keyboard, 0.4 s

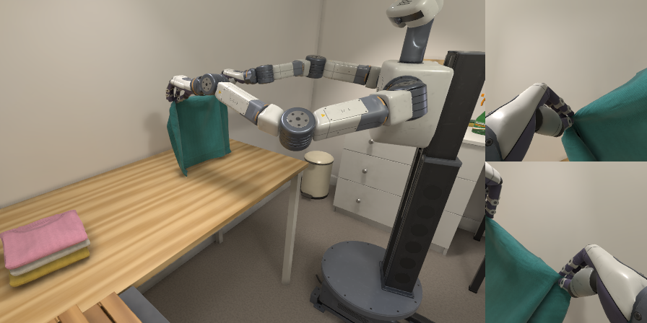R -104 221 1232, -62 74 24, -69 -67 27, 0, tips 15 39 124, 21 53 126, 4 52 126, -13 47 122, -28 49 110. L -255 222 1050, -55 74 39, 60 67 -43, 0, tips 14 -39 124, 22 -50 126, 4 -49 125, -13 -47 122, -28 -49 110. Base. Camera 1315, 0 42 91, 100 -1 0

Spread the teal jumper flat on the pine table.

R> a21 r28 w24 i2 q1 j4 L> a22 r29 w23 i3 q1 j4
